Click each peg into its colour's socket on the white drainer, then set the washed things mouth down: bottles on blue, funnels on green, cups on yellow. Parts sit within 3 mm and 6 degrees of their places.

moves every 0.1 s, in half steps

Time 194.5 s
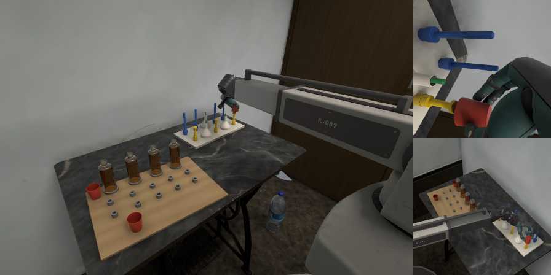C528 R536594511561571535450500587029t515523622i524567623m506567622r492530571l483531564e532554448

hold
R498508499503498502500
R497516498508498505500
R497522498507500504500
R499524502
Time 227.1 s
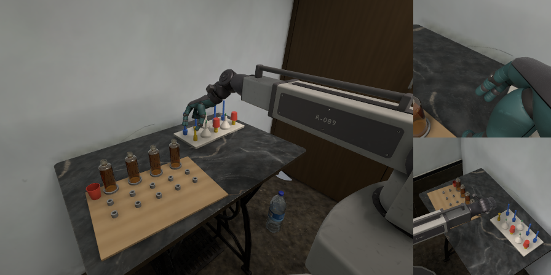C528 R482589439469588463425502566051t515515622i524580623m506581623r492531578l482532570e534545420

R474500449472496527500
R476500453474498526500
R480502461476498522500
R485502471482498517500
R493500486
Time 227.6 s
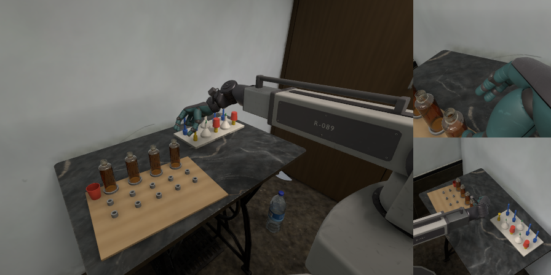C528 R476588428455571447424500565051t515515622i524580623m506581623r492531578l482532570e535553418

R498500496496500502500
hold
hold
R492532490
R483566479
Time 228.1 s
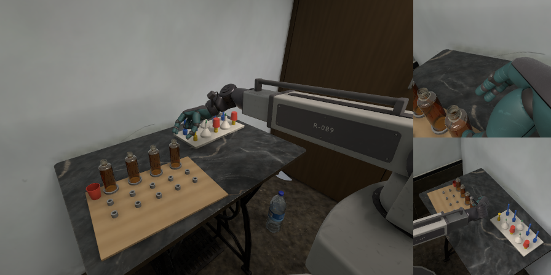C528 R475593426455571446424500565051t515515622i524580623m506581623r492531578l482532570e535555417

R480580472
R482578473t500502500i500503500m500498500
R482566476t500503500i500499500m500497500
R485550483i500500499
R489536488
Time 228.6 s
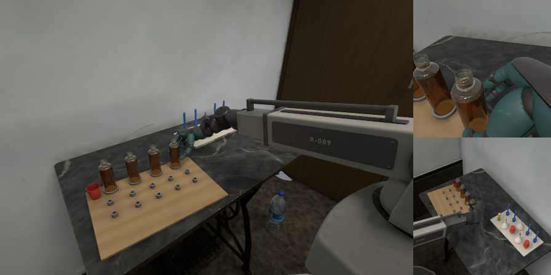C528 R470611419454571446424500565047t515517622i524580623m506578623r492531578l482532570e530571411

R492528490i500499500
R496514495i500498500m500498499
Rt501505499i500496500m500496499r500500497l501500498
Rt500500499i500498500m500501500r499500500l500500501
Rt500503499i500497500m500498500r500500499l501500500
Rt500499500i500499500m500500501r500500501l500500501
Rt500503500i500496500m500496500
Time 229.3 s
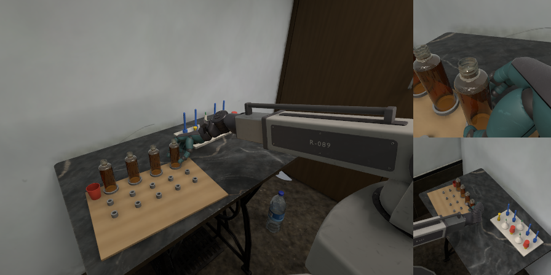C528 R469613418455571446424500565041t515520621i524576623m506575623r492531578l482532570e529574410

Ri500496500m500496500
Rt500504500i500496500m500495500
Ri500496500m500495500
Rt500499500i500496500m500501500
Rt500498500i500496500m500501500
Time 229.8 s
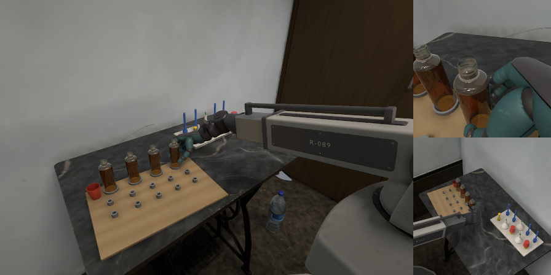C528 R469613418455571446424500565035t515522622i524570623m506571623r492531578l482532570e529574410

Rt500501500i500501500m500498500
Rt500507499i499499500m500495499r500500498l501500500
Rt501510499i499497500m500494499r500499496l502499497
Rt500506499i500497500m500496499l502499496
Rt500507499m500495499r500499496
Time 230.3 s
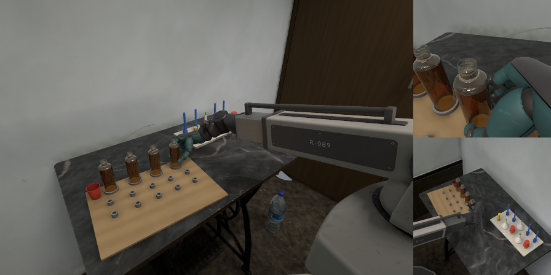C528 R469613418455571446424500565033t515523622i524570623m506570623r492530575l483531567e529574410

Rt500508498i500496499r500499496l501499496
Rr500499496l501499496
Rt500509498m500495498r500499496l501500496
Rr500499496l501500497
R502488501m499494498r500499496l501500497
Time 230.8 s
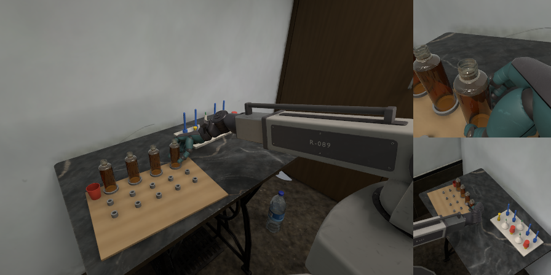C528 R469613418455571446424500565032t515523622i524569623m507570623r492529570l483530561e529574410

R502464501r500499496
R508454505506500494500r500499496l500501498
R517462511515502484500m500495499r500500496
R524478514523504477500
R528490516525506473500
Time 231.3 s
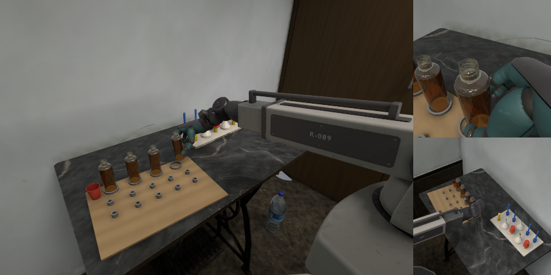C528 R473605421464582456425502566032t515523622i524569623m506570623r492528566l483531558e529562407

R527498518526506472500
R527502518526506472500t501511497i499496499m500494498r500501497l501500499
R528506516526506472500t501512497m500493498
R528506516526504472500
R526506515526504472500
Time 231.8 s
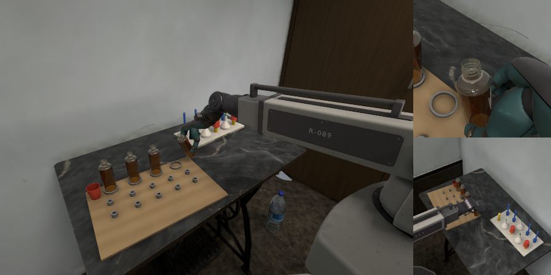C528 R481607425486597479430505571032t515523622i523569622m506570623r493529564l483531556e527555400

R526506515524506470500r499500499
R526508515524506470500
R528508516526506472500
R528508516526506472500
R526508515526506472500
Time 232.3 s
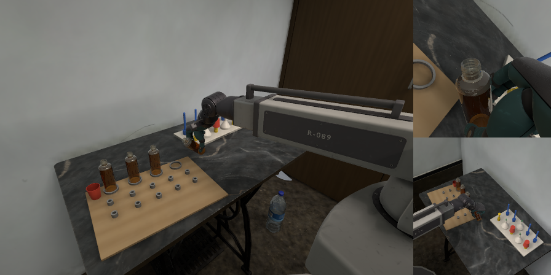C528 R489609430511599503435506576032t515523622i523569622m506570623r492529564l483531556e523554393

R525510516526504472500
R527510518527504470500
R528510516525506469500
R526510515524506470500
R527512518526506472500
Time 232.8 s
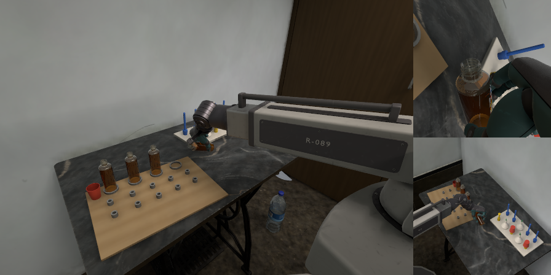C528 R497611435538589524440504580032t515523622i523569622m506570623r492529564l483531556e517559387

R528512516526506472500
R524510514524504475500
R520512513520504477500
R518516512515504481500
R513522509512502486500
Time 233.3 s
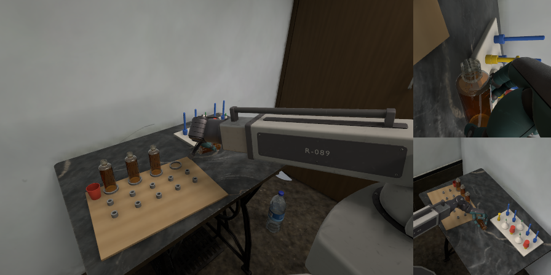C528 R504614439556574537444501583032t515523622i523569622m506570623r492529564l483531556e513568384

R508526505508502491500
R504526505
R502518504501500498500t500506499i500498500m500496499
Rt499500500i499500500m500501500r499500500l499500500
R502502501t500499500i500501500r500500499l499500500
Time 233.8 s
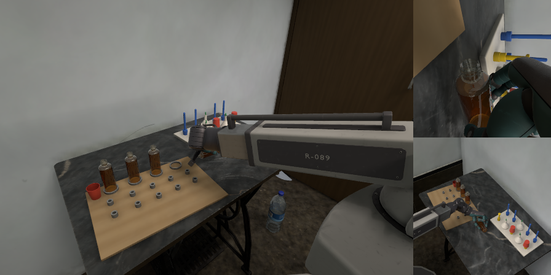C528 R505619439559570539445500583034t515522622i523570623m506571623r492529564l482531556e512574383

Rm500501500r501500500l501500500
Rt500499500i500501500m500501500r501500500l501500500
Ri500501500m500501500
Rt500495500i500505500m500505500r499500501l500500501
Rt500494500i500508500m500508500r499501507l500500506
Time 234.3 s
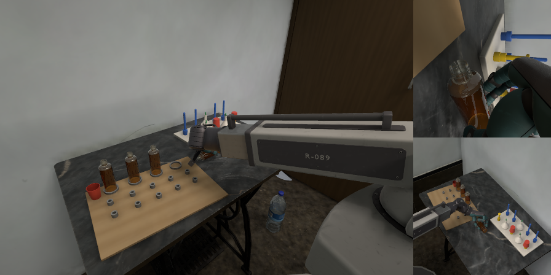C528 R505619439559571539445500583041t515519622i523574623m506575623r492529565l483531557e512574383

Ri500508500r499501506l500501510
Ri500504500l500500506
Ri500502500r500500505l500500506
Rr500500505l500500505
hold
Rr500501503
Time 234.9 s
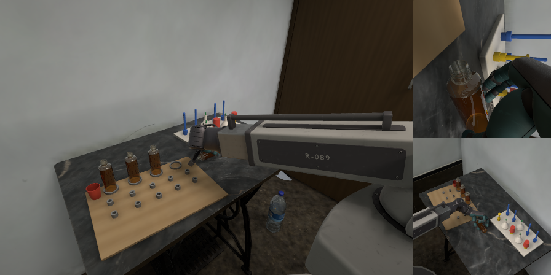C528 R505619439559571539445500583050t515515622i523580623m506580623r492530577l482531568e512574383

Rl500501502
hold
Rr499501501l500501502
Rl500501502
hold
R501500503496500507500
R502498504488500518500
R507494504481500526500
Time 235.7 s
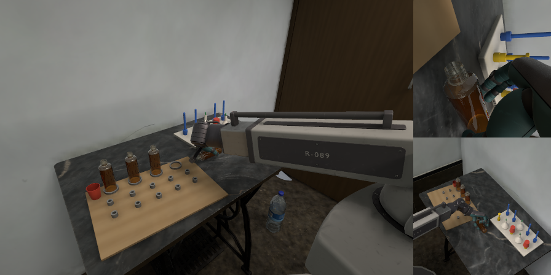C528 R504619439552578535445500583050t515515622i523580623m506580623r491532578l482532570e514572384

R508494505479500529500
R506494506480500530500
R507496504480500530500
R507496504480500530500
R506496506480500530500
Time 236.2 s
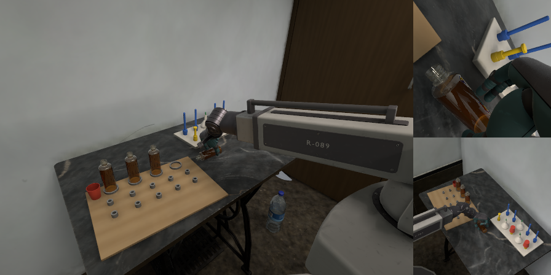C528 R505618440529594519445500583050t515515622i523580623m506580623r491532578l481532570e525565391

R506498506480498530500
R508498505480498530500
R508498505477500531500
R507500504477500531500
R506500506480500530500
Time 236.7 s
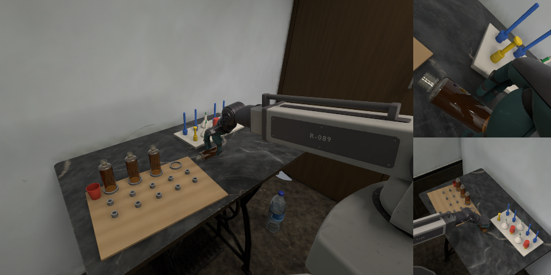C528 R506618440501600500444500583050t515515622i523580623m506580623r491532578l481532570e537562398

R506502506480500530500
R507502504480500530500
R507502504477500531500
R507504504477500531500
R506506506480500530500
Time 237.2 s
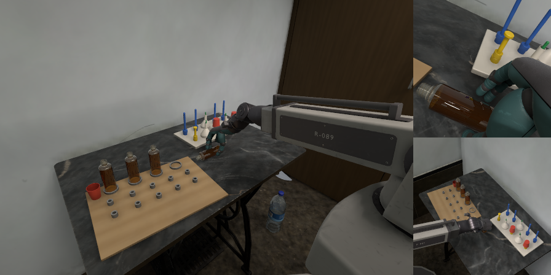C528 R506618440473595482444500583050t515515622i523580623m506580623r491532578l481532570e549565406

R506504506480500530500
R506504506477500531500
R506506506477500531500
R505506503480500530500
R505506503482500527500
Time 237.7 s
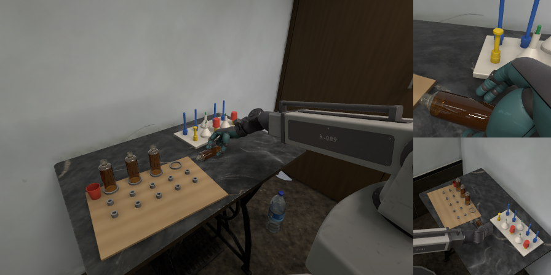C528 R507619441449579465444500583050t515515622i523580623m506580623r491532578l481532570e559573414

R504504505485500523500
R502504504489500517500
R502502501495500508500
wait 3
R501500503
hold
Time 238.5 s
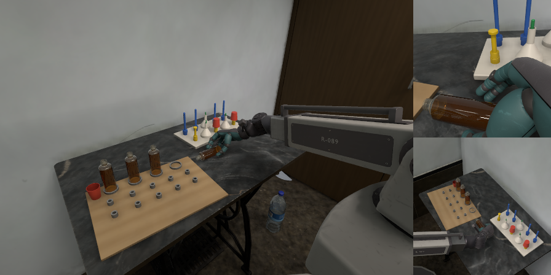C528 R507619441441571461444500583050t515515622i523580623m506580623r491532578l481532570e562578417

R503502502498498499500
R505504503498494499500t500501500i500497500m500497499
Rt500505500i500494500m500494499
R502502504m500495500
Ri500495500m500496500
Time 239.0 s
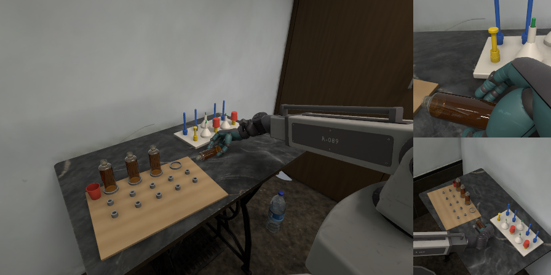C528 R508620441443571459442500581042t515518622i523575623m506575623r491532578l481532570e563579418

Ri500496500m500496500
Rt500501500i500496500m500495500
Rt500504500i500497500
Rt500504500i500497500m500496500
Rt500501500i500497500m500495500
Rt500502500i500501500m500499500
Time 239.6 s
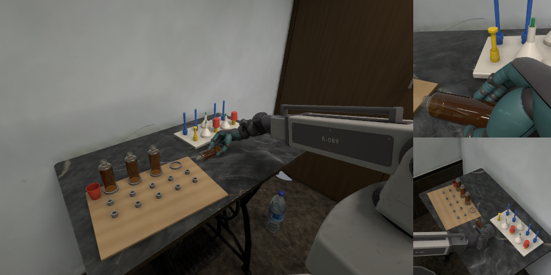C528 R508620441443571459442500581034t515521622i523570623m506569623r491532578l481532570e563579418

Rt500508498i500499500m500498499r500499498l501500499
Rt501513497i500497499m500497498r501499496l502499496
Ri500495499m500495498
Rt501511498i499493499m500493498r500499496l502499496
Rr500499496l502499496
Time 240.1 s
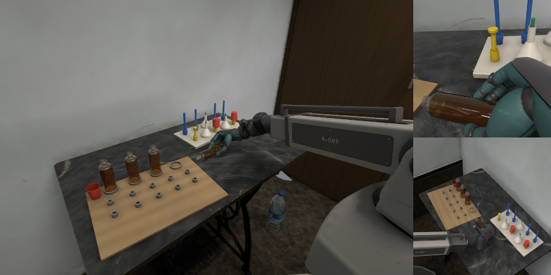C528 R508620441443571459442500581032t515523622i524570623m507569623r492530574l483531566e563579418

Rr500499496l501499496
Rr500499496l501499496
R500496500t501512497i500495499r500499496l501500497
R501476503r500499496l501500497
R502454508502500497500r500499496
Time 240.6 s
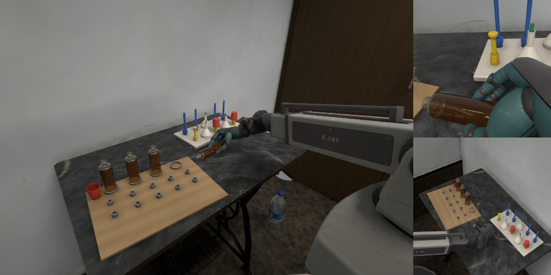C528 R508616442443571459442500581032t515523622i524569623m507569623r492529569l484530560e563577418

R506440528508502488500
R508436546513502477500r500500496l500501499
R510440562517502470500
R513446568518504469500
R513450568519504467500r500500497l500501499
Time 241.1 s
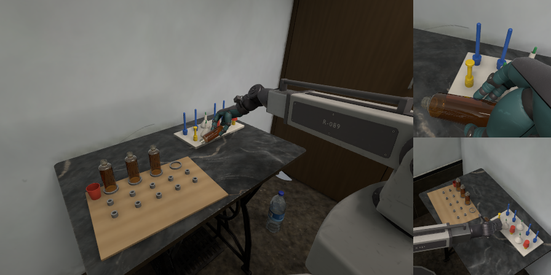C528 R511601456461587471444503583032t515523622i524570623m507569623r492529566l484531557e558557425

R512450570521504468500
R512452570521504468500
R512452570521504468500
R510452569520504465500
R511452567520504465500
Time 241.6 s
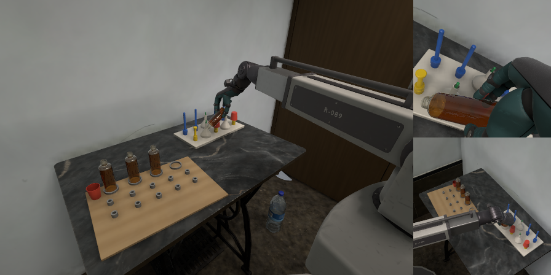C528 R515588475490599489448504585032t515523622i524570623m507569623r492529564l483531556e549540435

R512452570520504465500
R510454569521504468500
R510456569521504468500
R513460568519504467500
R513464568520504465500
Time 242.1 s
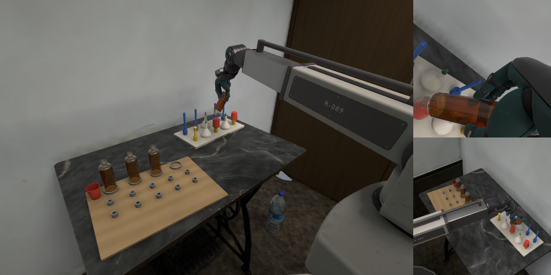C528 R520575494520598507453504588032t515523622i524570623m507569623r492529564l483531556e538528445

R510466569520502465500
R510468569520502465500
R512470570522504467500
R512470570521504468500
R511472567519502467500
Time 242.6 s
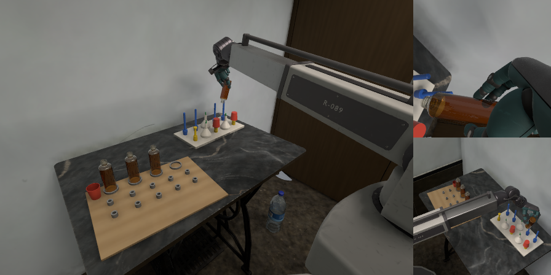C528 R524566513548585522457501590032t515523622i524570623m507569623r492529564l483531556e527524455

R510478562518502469500
R508488553515502474500
R506512535511502483500
R506530520507500490500
R503524509503500495500
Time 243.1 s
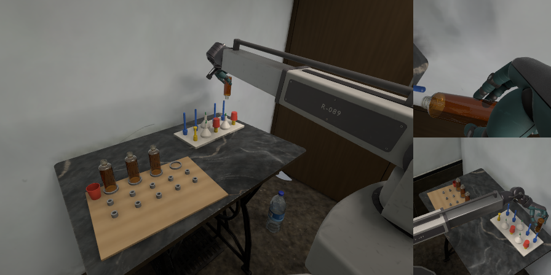C528 R526566524563572530458499591032t515523622i524570623m507569623r492529564l483531556e521529462

hold
R500502500
hold
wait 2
R494500506
R483502511
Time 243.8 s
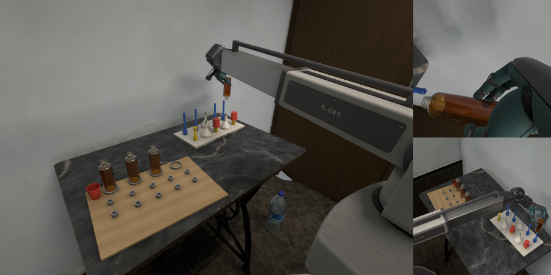C528 R525567524563572530458499591032t515523622i524570623m507569623r492529564l483531556e520530463

R481502511
R486500510
R493500507
R498504503
R500514500
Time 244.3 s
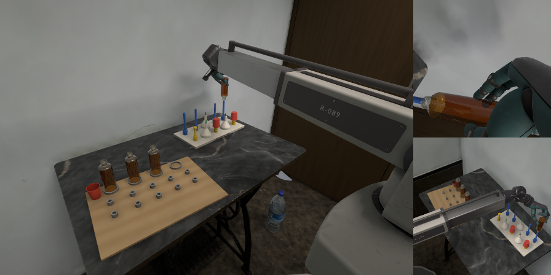C528 R522568526563572530458499591032t515523622i524570623m507569623r492529564l483531556e517531465

R500524500
R502534501
R502546501
R502558501
R500560500
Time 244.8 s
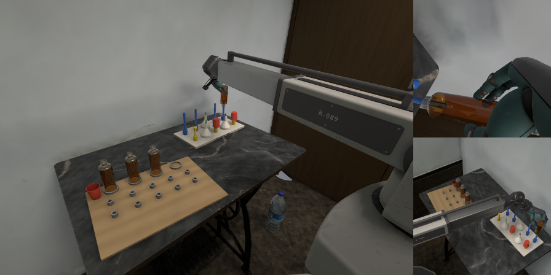C528 R522580526563572530458499591032t515523622i524570623m507569623r492529564l483531556e517540465

R500554500
R502546501
R502538501
R502528501
R500514500
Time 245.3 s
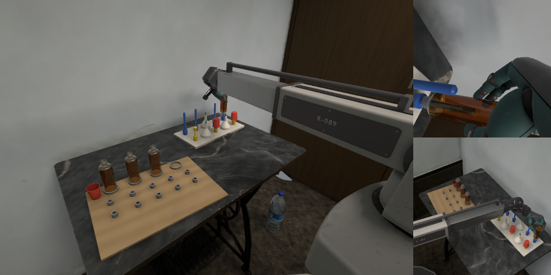C528 R522591526563572530458499591032t515523622i524570623m507569623r492529564l483531556e517550465

hold
R502500501t502511497i499494499r500500498
R502500501
hold
R502504501503500499500
